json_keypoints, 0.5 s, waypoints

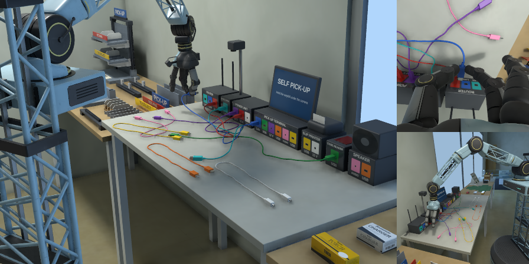R 888 91 115, 5 -3 -100, 39 92 -1, 10, tips 0 -19 175, 30 95 176, 0 14 178, -30 94 176. Base. Camera -932 -1194 705, 78 53 -33, 55 -83 -4
{"arm": {"points": [881.7, 95.6, 234.4, 881.9, 77.9, 114.8, 893.5, 105.1, 114.4], "thumb": [0.0, -19.3, 175.2], "index": [30.3, 95.1, 176.1], "middle": [0.0, 13.6, 177.7], "ring": [-30.3, 94.3, 176.2]}, "base": [0.0, 0.0, 0.000]}

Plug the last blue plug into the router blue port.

{"arm": {"points": [935.7, 96.0, 177.4, 939.6, 83.2, 57.8, 946.3, 102.0, 57.7], "thumb": [0.0, -1.6, 167.6], "index": [30.3, 94.8, 176.2], "middle": [0.0, -14.4, 163.8]}}
